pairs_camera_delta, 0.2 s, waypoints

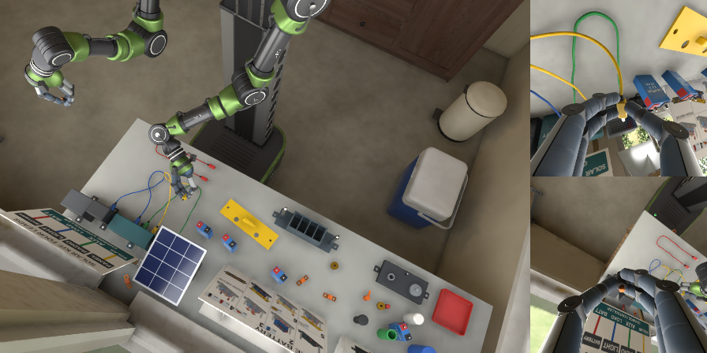R -623 -235 1135, -8 38 92, 98 -12 13, 4, tips 0 -10 146, 12 11 146, -12 12 147. L -293 63 1350, -1 85 53, 87 27 -41, 5, tips 0 16 144, 12 -7 146, -12 -6 147. Base. Camera 2175, 8 -35 -93

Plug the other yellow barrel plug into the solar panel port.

R: position x=+0 y=+0 z=+0 grip=-4 thumb thumb_x=+0 thumb_y=+6 thumb_z=-2 index index_x=+0 index_y=-3 index_z=-1 middle middle_x=+0 middle_y=-8 middle_z=-3 | L: position x=-23 y=+13 z=-12 rotation rx=-2.4 ry=+1.5 rz=+4.3 grip=-5 thumb thumb_x=+0 thumb_y=-15 thumb_z=-6 index index_x=+0 index_y=+12 index_z=-5 middle middle_x=+0 middle_y=+15 middle_z=-7 | base forward=+0 left=+0 turn_left=+0.0
